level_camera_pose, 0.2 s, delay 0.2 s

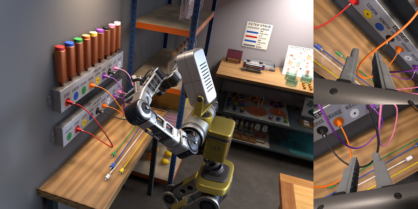R 12 719 1496, -61 65 45, 59 0 80, 24. L -83 669 1318, -66 73 18, -12 -34 93, 24. Base. Camera 1038, 4 46 89, 100 -10 0
R503680624439565545559500580024 L479667580434573518488466593024 B500500500

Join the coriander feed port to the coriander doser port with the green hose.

R516688628459567563581494559024 L486676574433574507474469591024
